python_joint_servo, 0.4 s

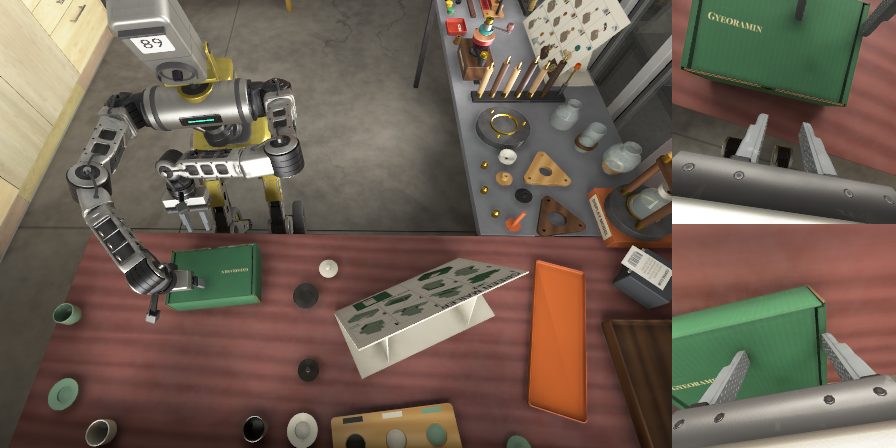R joints 102 5 -115 46 -59 93 -145, 541 -81 94, -21 -3 -98, 2 -100 3, 90. L joints 106 9 -94 110 84 -87 102, 376 -39 130, 35 0 -94, 0 -100 0, 40. Torso joints 303. Base. Camera 876 333 1014, -46 2 -89, 10 99 -3
right.servo_j([1.776, 0.087, -2.004, 0.799, -1.032, 1.618, -2.524])
right.gripper.move(0.090)
left.servo_j([1.848, 0.150, -1.647, 1.925, 1.467, -1.511, 1.779])
left.gripper.move(0.040)
torso.move(0.303)
base.move(0.000, 0.000, 0.000)

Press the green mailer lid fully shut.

right.servo_j([1.852, 0.091, -2.011, 0.782, -1.003, 1.695, -2.536])
right.gripper.move(0.091)
left.servo_j([1.846, 0.148, -1.647, 1.919, 1.471, -1.512, 1.773])
